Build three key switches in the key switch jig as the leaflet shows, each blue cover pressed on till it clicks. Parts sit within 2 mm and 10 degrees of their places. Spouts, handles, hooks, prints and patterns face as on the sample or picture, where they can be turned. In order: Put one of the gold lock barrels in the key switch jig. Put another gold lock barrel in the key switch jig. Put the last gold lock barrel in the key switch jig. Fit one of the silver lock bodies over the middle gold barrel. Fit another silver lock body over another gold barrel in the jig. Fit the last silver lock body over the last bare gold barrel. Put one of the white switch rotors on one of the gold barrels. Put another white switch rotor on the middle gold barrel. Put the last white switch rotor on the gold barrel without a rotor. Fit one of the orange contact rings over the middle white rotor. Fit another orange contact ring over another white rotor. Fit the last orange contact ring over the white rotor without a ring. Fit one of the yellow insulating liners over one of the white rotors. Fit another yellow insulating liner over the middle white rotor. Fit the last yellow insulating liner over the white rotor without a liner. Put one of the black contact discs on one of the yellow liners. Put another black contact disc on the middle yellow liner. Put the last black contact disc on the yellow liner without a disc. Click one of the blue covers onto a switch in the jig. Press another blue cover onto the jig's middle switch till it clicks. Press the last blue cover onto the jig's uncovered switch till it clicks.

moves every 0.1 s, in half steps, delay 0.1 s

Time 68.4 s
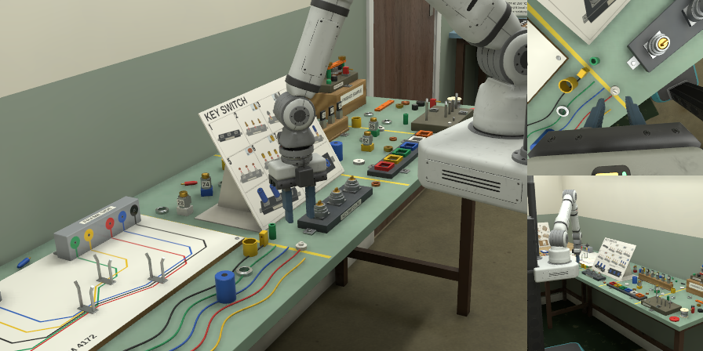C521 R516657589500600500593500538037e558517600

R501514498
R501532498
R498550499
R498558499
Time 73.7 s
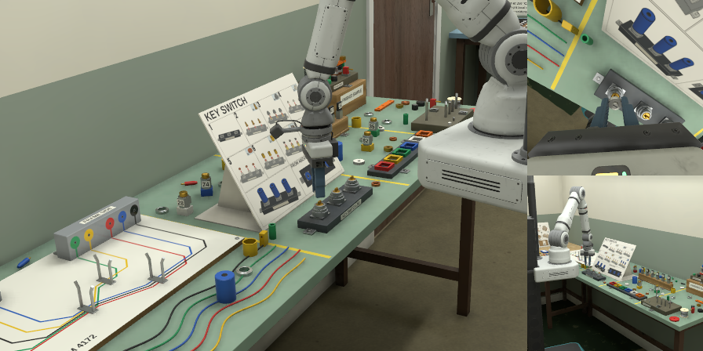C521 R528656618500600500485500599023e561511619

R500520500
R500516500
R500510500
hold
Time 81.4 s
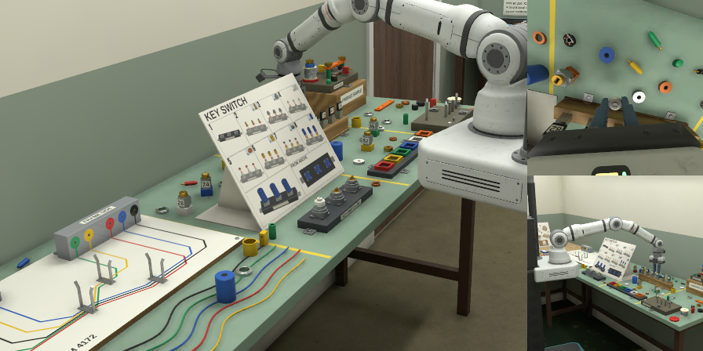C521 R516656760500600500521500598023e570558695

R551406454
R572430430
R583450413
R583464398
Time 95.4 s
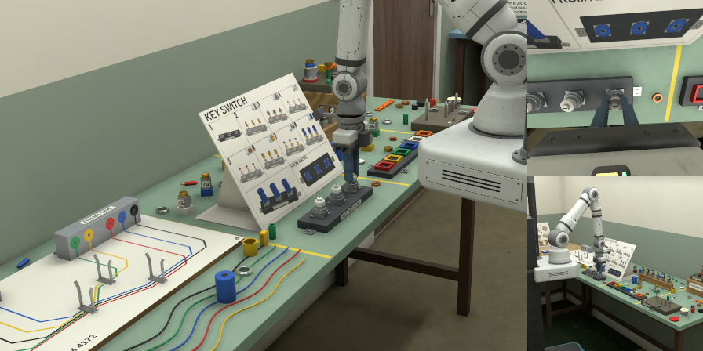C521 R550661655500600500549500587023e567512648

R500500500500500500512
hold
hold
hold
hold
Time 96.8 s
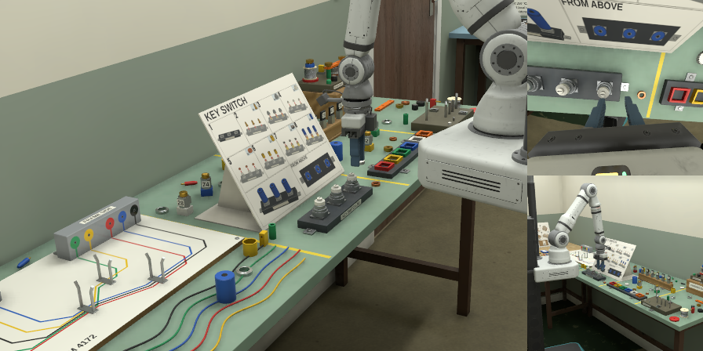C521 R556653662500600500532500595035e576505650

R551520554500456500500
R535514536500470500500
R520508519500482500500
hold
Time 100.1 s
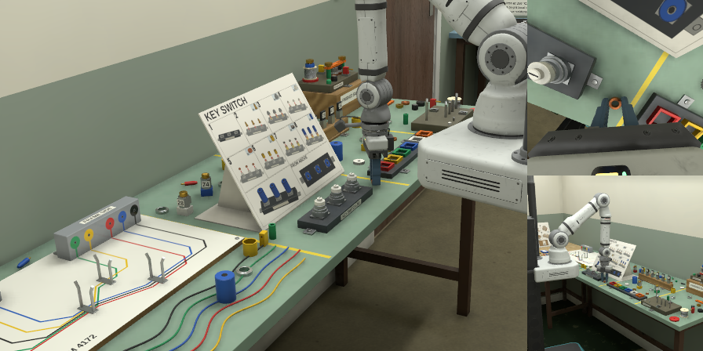C521 R567671674500600500498500600022e572520670

R496418494500502500500
R489430485500506500500
R473452465500516500500
R455474442500526500500
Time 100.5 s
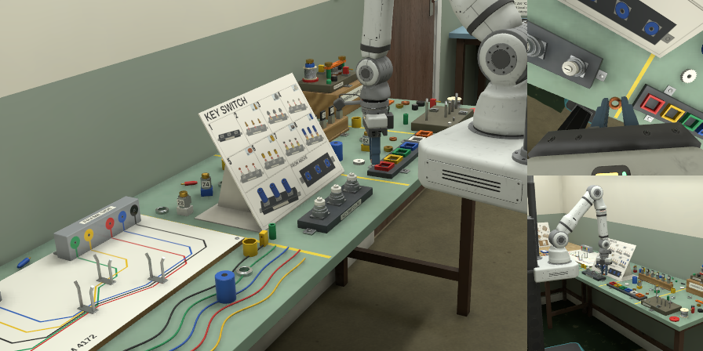C521 R566656673500600500500500600022e581507661

R439488418500534500500
R429494406500540500500
R425496398500544500500
R426498400500544500500
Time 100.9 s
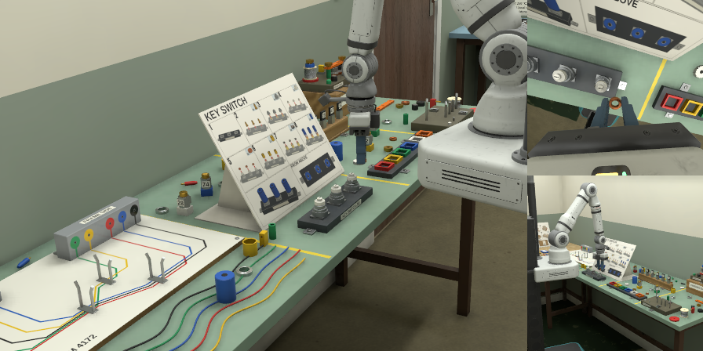C521 R555652658500600501522499598022e576504647

R436500415500536500500
R448500431497530501500
R463500452497522501500
R477500471499514502500
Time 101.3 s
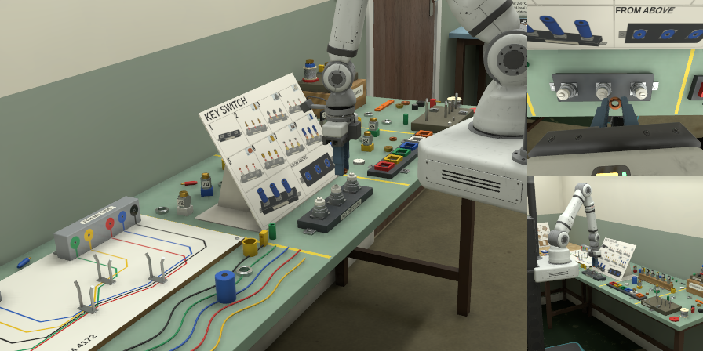C521 R542652641500600501546499589022e569505634

R490500487500506500500
hold
R500500500
R500500500
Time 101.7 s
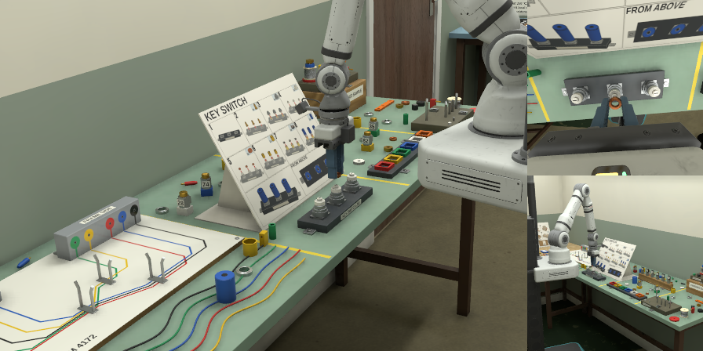C521 R539652637500600500552500586022e568506631

hold
R500504500
R498512499
R498520499498500499500
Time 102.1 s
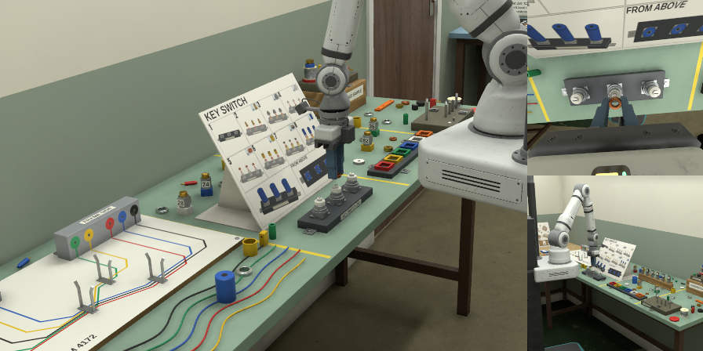C521 R539653637500600500552500586022e568506631

R498524499
R500522500
R502520501
R500514500
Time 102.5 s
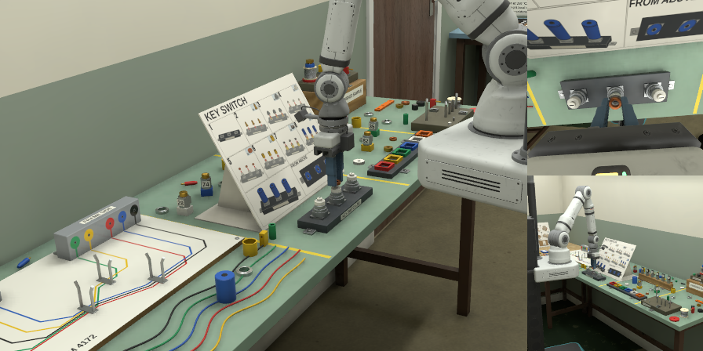C521 R539657637501600499552500586022e564509632

R500510500
R500506500
hold
hold
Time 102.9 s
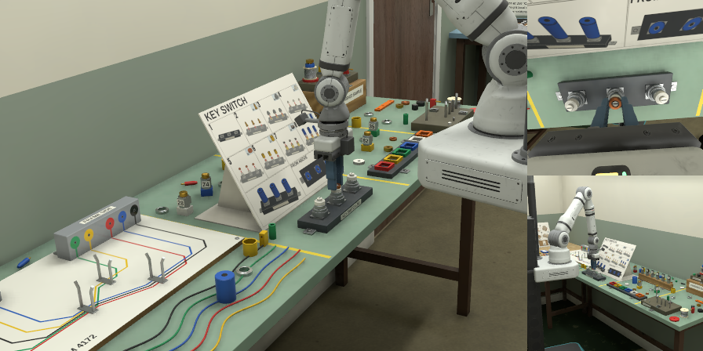C521 R539659637500600499552500586022e562511633

R502500501
R503500499500500500512
hold
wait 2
R501498503
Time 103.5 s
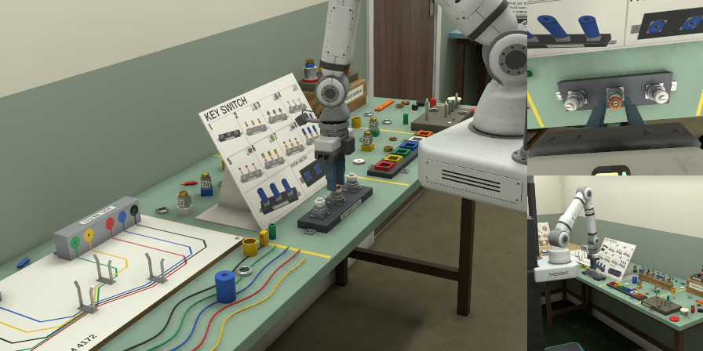C521 R539659637500600499552500586034e563511633

R501486503502500501500
R503474508
R510468524502498501500
R520470547500496500500
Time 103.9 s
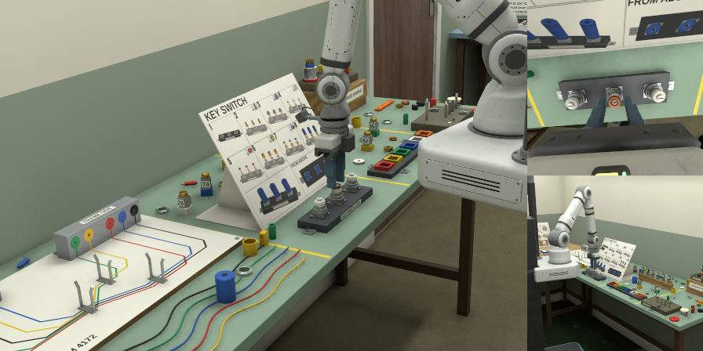C521 R539657637500600500552500586034e565509632

R531480578500494500500
R542492602500492500503
R550500616500490500500
R551500623500490500500
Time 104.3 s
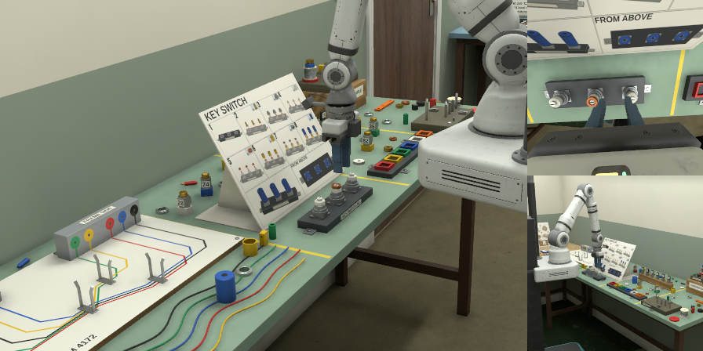C521 R545653651500600500548500588034e571506642

R552500625500490500500
R554502626500490500500
R552504625500490500500
R552502625503490499500
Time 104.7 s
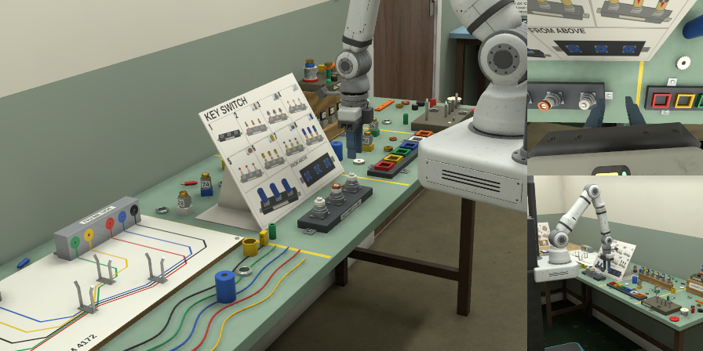C521 R555653676500600500542501591037e580506659

R552502625503490499500
R552502625500492500500
R552502625500492500500
R551502627503490499500
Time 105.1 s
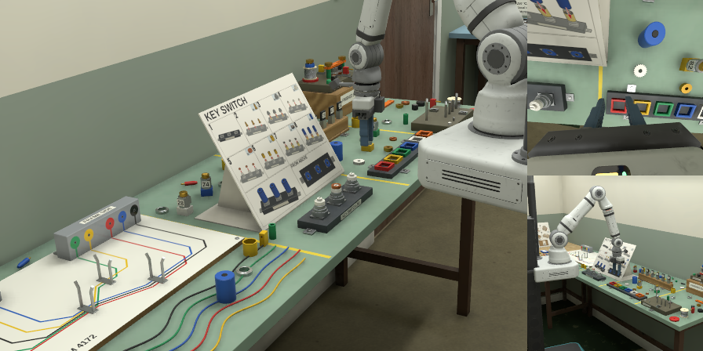C521 R566653701500600500536501593037e589509673

R552502625503490499500
R551502627500490500500
R551504627500490500500
R552504625502490501500
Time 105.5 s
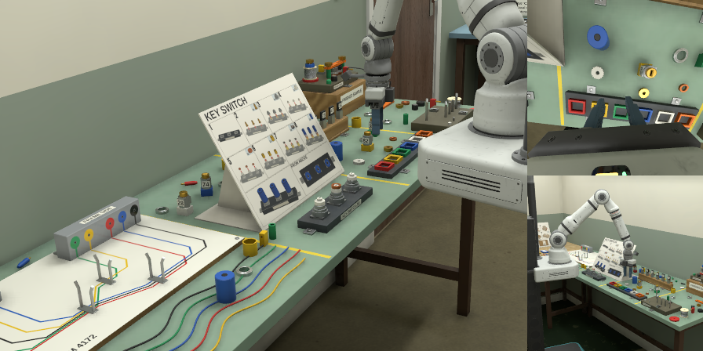C521 R577654727500600500530501595037e598515685

R551504623503490499500
R549506618503492499500
R542512604501492498500
R535514584500494500500
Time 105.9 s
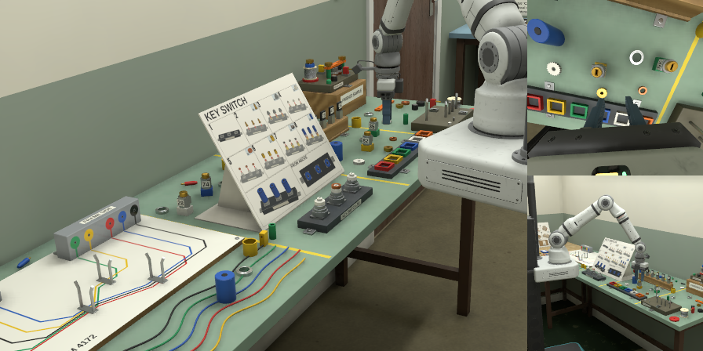C521 R587654752500600500523500597037e606524696

R524512557500496500500
R514508534502498501500
R507504516
hold
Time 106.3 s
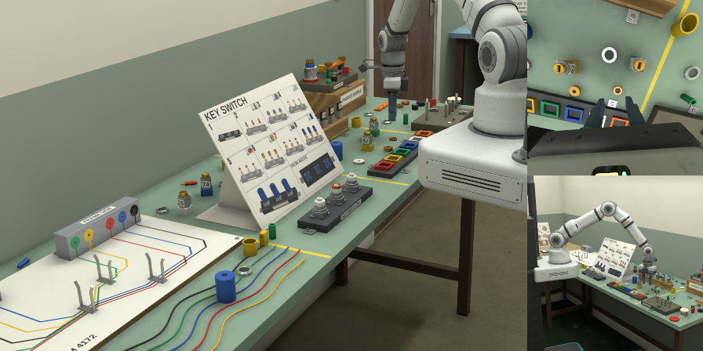C521 R593657765500600499520501598037e610532703

hold
hold
R500514500
R501532503
R502550501
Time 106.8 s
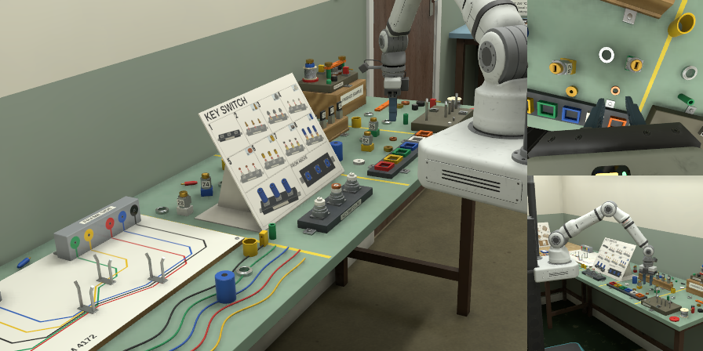C521 R593658765500600500520500598037e610532703

R500558500
R501556498
R500548500
R500534500
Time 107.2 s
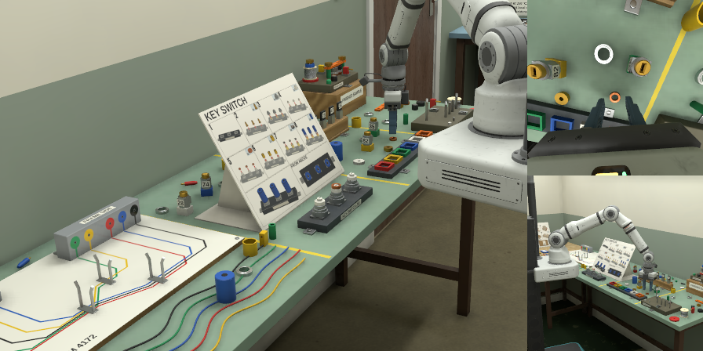C521 R593669765500600500520500598037e609540707

R500520500
R500508500
hold
hold
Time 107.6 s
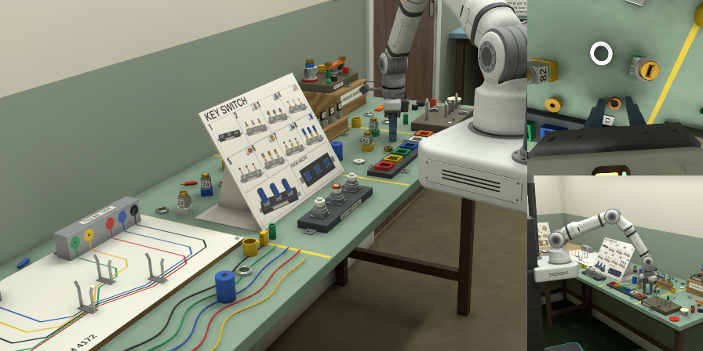C521 R593674766500600500520500598037e608543708

R500498500500498500478
hold
hold
R501500498
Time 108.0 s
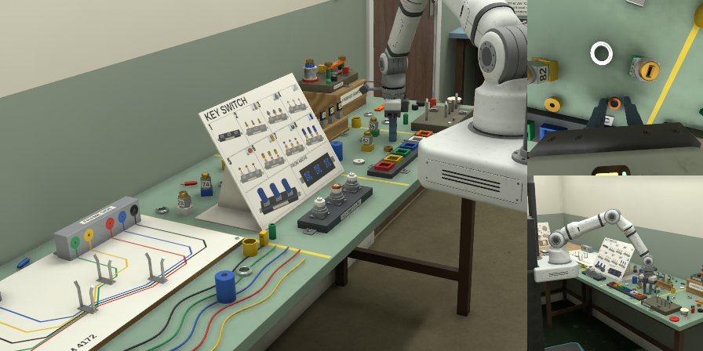C521 R593673766500600500519500598026e608543708

hold
hold
R500500500500500500492
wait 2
R500484500
R500464500
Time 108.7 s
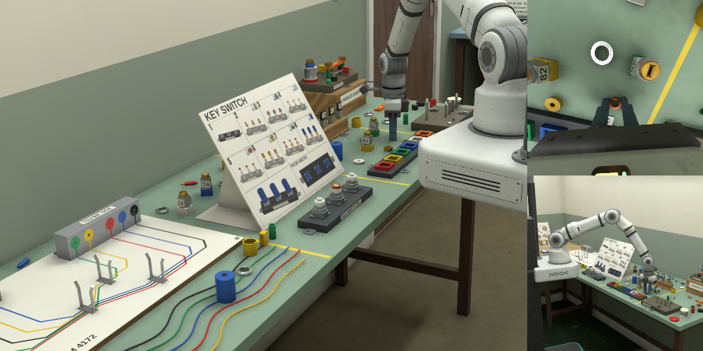C521 R593673766500600500519500598022e608543708

R500432500
R500412496
R493416484500502500500
R485438463498504499500
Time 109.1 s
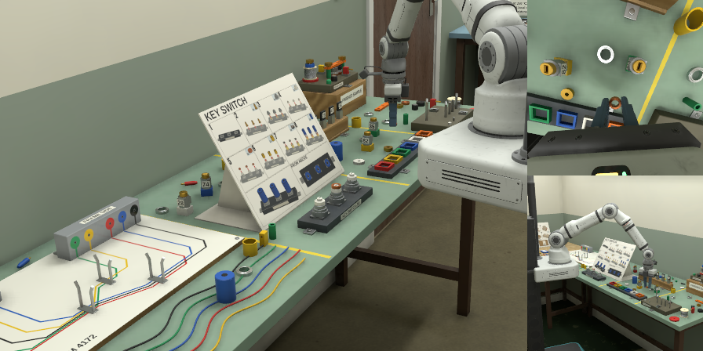C521 R593659765500600501519500598022e609535704

R471466428498508499500
R460484397500510500500
R452496374500510500500
R451498367500512500500
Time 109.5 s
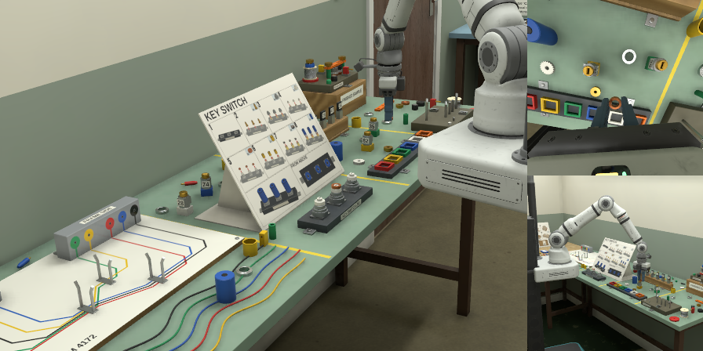C521 R587653749500600501525499597022e607523696

R449498366498512499500
R448498364498512499500
R448498364498512499500
R448498364500512500500
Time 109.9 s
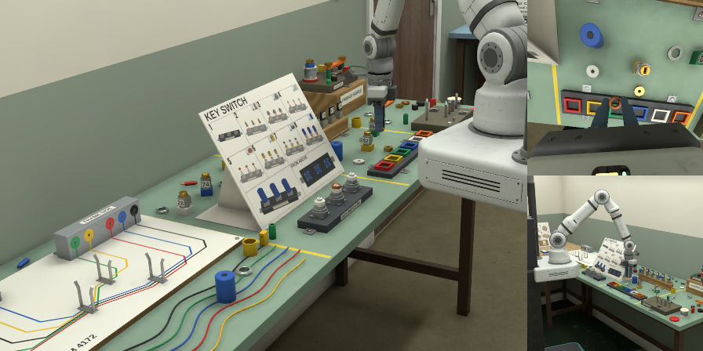C521 R576653722500600501533499595022e598514684

R448496364499512502500
R448496364499512502500
R447498366498512499500
R447500366498512499500
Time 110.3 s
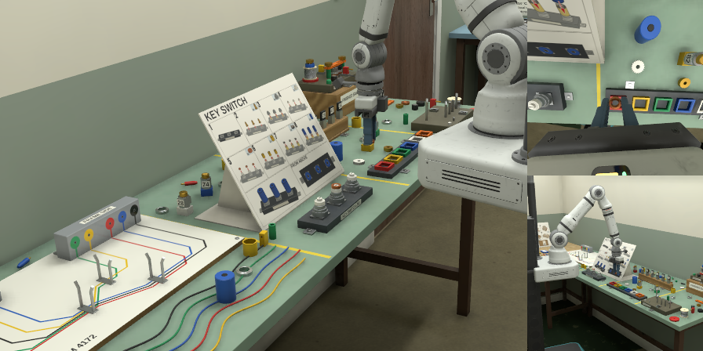C521 R566653695500600501541499591022e589508671

R447498366500512500500
R448498368499512502500
R453498383499510502500
R460498403497510501500
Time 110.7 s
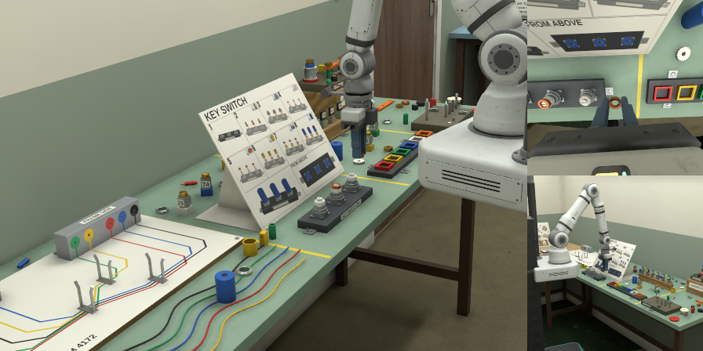C521 R555652668500600501548499588022e579505655

R472498432498506499500
R483500458500504500500
R491500481
hold
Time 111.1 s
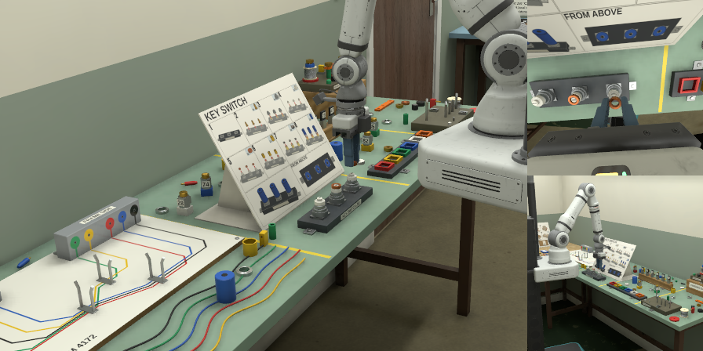C521 R550652655500600501552499586022e574504645

hold
hold
hold
R499508502498500499500
R501518503
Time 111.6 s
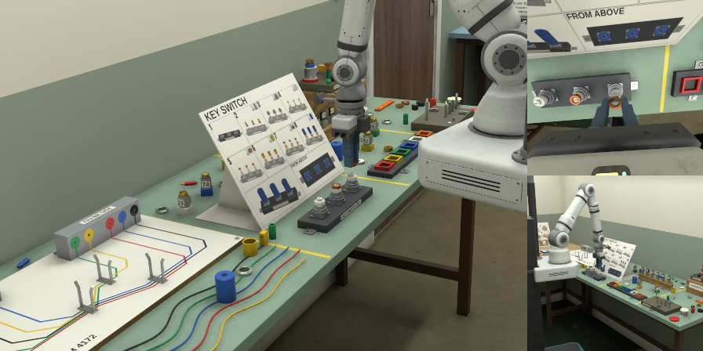C521 R550652655500600501552500586022e574504644

R501524503
R500522500
R500518500
R500516500
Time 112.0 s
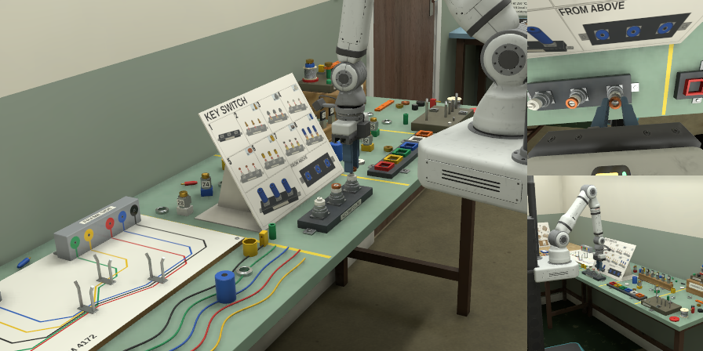C521 R550656655500600500552500586022e571508646

R500514500
R500508500
R500504500
hold
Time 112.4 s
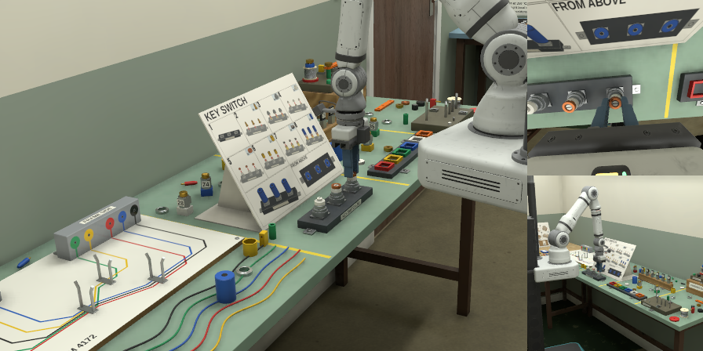C521 R550659655500600500552500586022e568510647

hold
R500500500
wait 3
R500500500500500500512
hold
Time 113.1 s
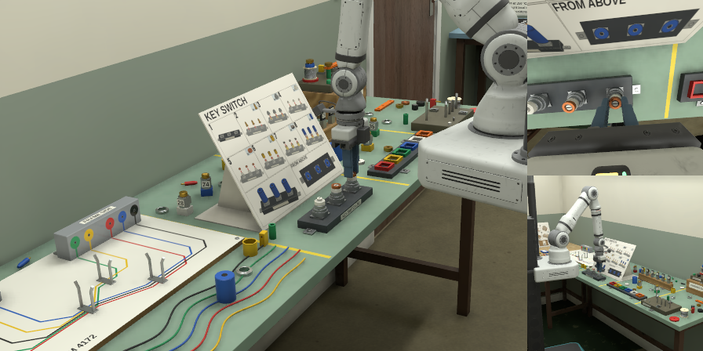C521 R550659655500600500552500586022e568510647

hold
hold
R500496500
R502486501
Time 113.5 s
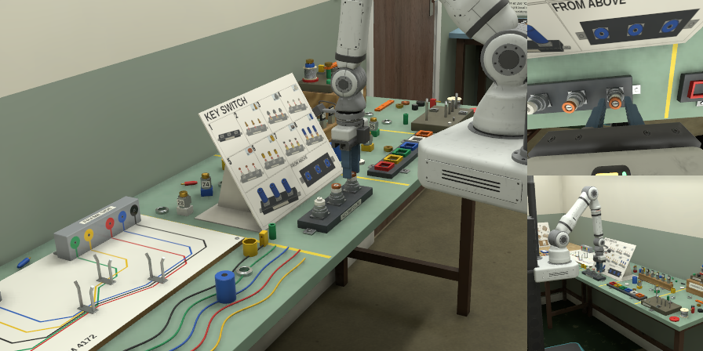C521 R550659655500600500552500586034e568510647

R503476499
R501472498
R501478498
hold
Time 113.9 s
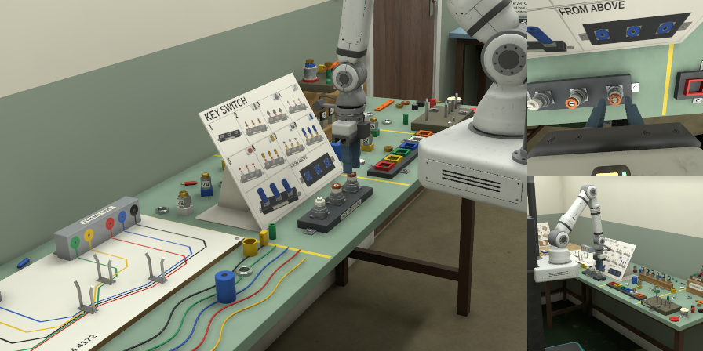C521 R550655655500600500552500586034e571507646

hold
R499500502
hold
hold
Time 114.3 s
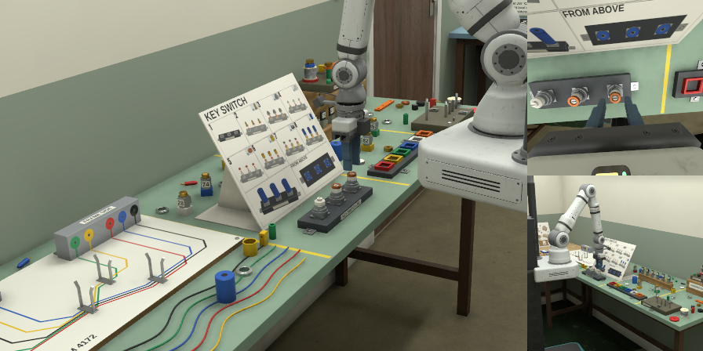C521 R550654655500600500552500586034e573506645

B501500495
B504500483
B508500466
B512499448
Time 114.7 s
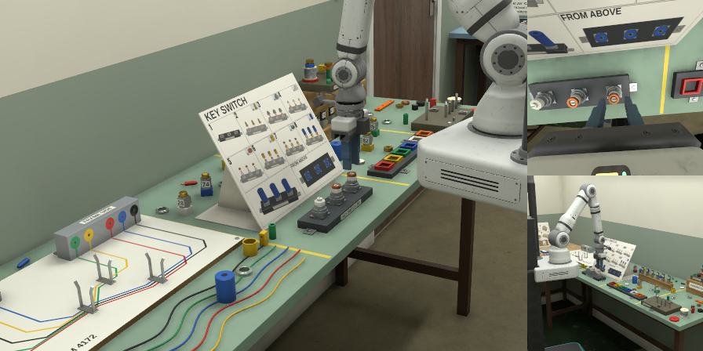C521 R550654657500600500553500585034e572506646

R501500503 B515499431
B518498416
B520497404
R501500503 B521496395
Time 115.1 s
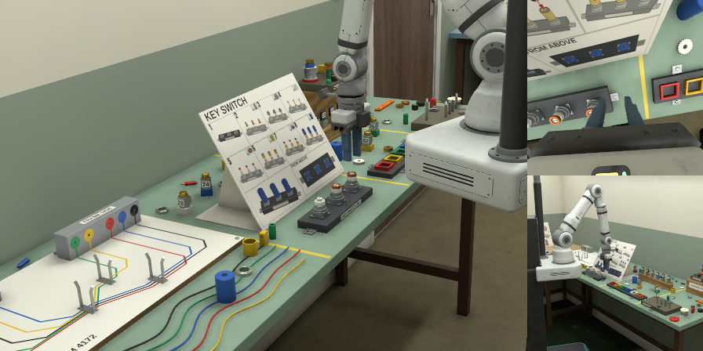C521 R553654674500600500564500577034e573506658

B521495392
B520493393
B520490404
B517490414
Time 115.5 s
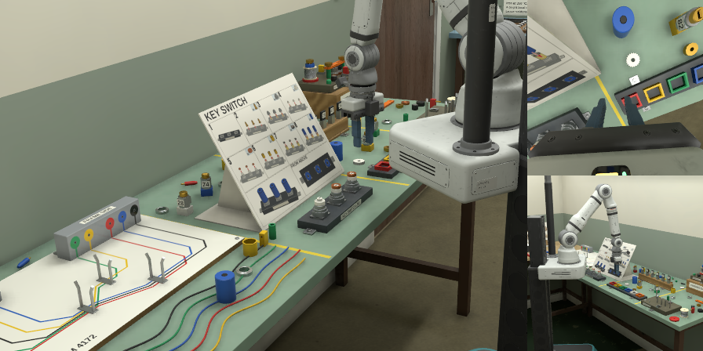C521 R564654700500600500580500560034e580506679

B515487430
B513483454
R500500500 B509482472
B504481488
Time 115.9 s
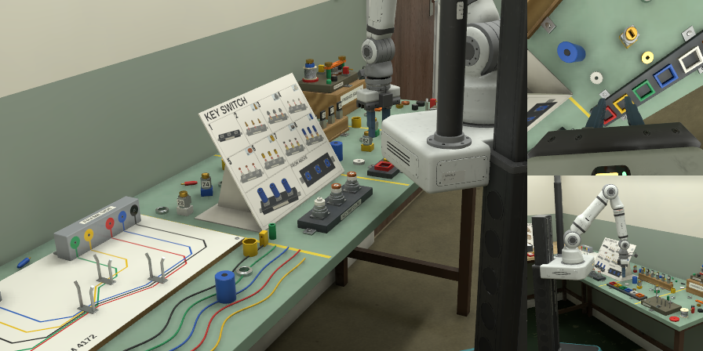C521 R576654716500600499590500544034e589506694

hold
hold
R500500500
hold
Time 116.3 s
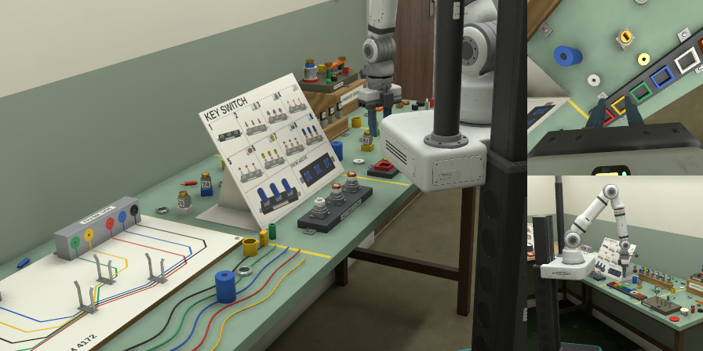C521 R576654717500600500590500543034e589506696

hold
hold
R489494506500502500503 B500500500
R473486513500506500500
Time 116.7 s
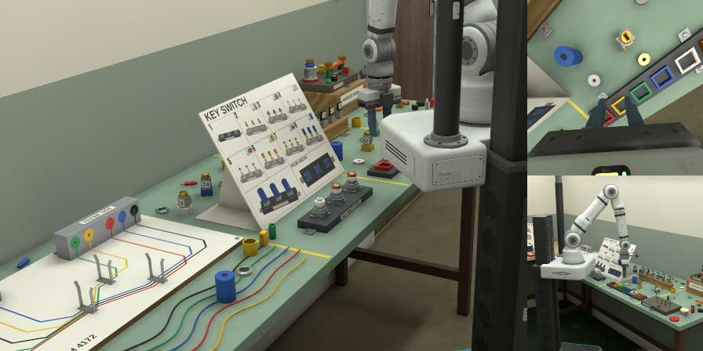C521 R576654717500600500590500543034e589506696

R449474524500514500500
R427462535502520501500
R406452545502526501500
R395448550500528500500
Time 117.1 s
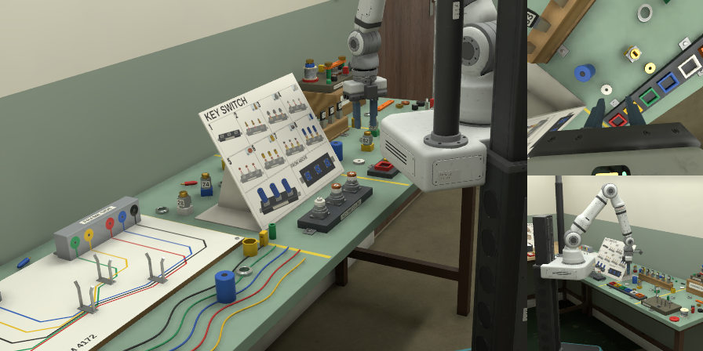C521 R564648722500600500594500533037e587505693

R388446551500530500500
R387446548500530500500
R385446543500530500500
R382452540500528500500
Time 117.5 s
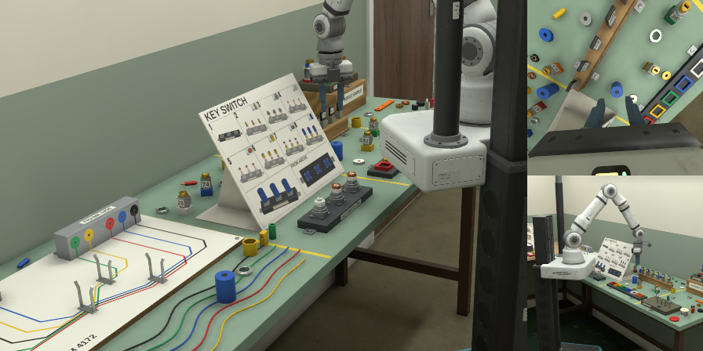C521 R542637732500600500599500513037e581505690

R376468533500530500500
R372488527500532500500
R376504518502530501500
R381516509501528503500
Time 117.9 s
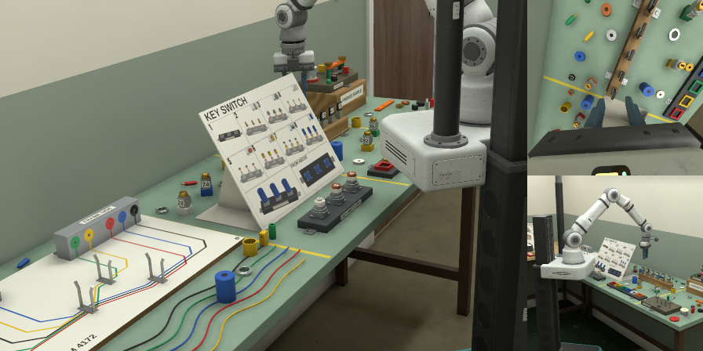C521 R517631739501600500600499491037e571512690

R390540498501526503500
R397566492500526500500
R403584484500524500500
R407586479501522503500
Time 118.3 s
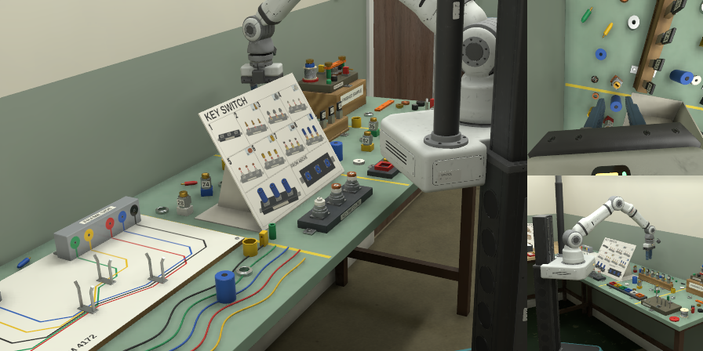C521 R495640738501600500596499473037e557527692

R420576473501520503500
R436562476502516501500
R457542484502512501500
R474526489
